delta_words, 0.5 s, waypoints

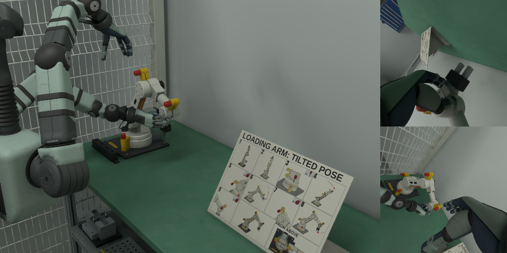R -255 295 1386, 0 100 0, 62 0 78, 81, tips 13 -10 103, 18 89 104, 3 90 105, -11 90 102. L -106 581 1536, 82 3 57, -56 -16 81, 26, tips 16 -23 104, 21 -61 106, 6 -60 106, -9 -36 48. Base. Camera 1657, 0 37 93, 100 1 0

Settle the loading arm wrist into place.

R left 4 up 1 tipaway 0 L left 5 up 3 near 4 ccw 1 tipright 1 open 5t500503500i500499500m500498500r500501501 B500500501
